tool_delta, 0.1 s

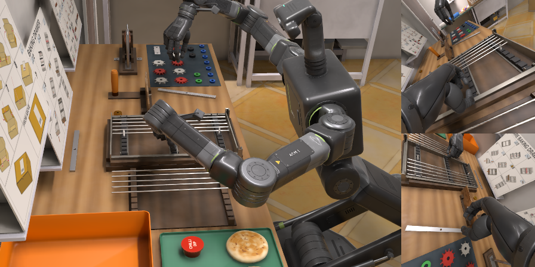R -36 831 1792, 0 100 0, -54 0 -84, 22, tips 15 28 124, 24 65 125, 6 65 125, -10 40 66, -21 40 59. L -37 926 1367, 15 98 12, 11 11 -99, 5, tips 18 -33 106, 18 -61 108, 6 -43 74, -10 -41 66, -22 -39 59. Base. Camera 1803, 3 54 84, 100 -5 0

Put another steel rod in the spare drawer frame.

R500500500500500500501t500500500m500500500r500500499l500500499 L500557495506500500501t500501500i500500500m500500500l500500500 B500500500
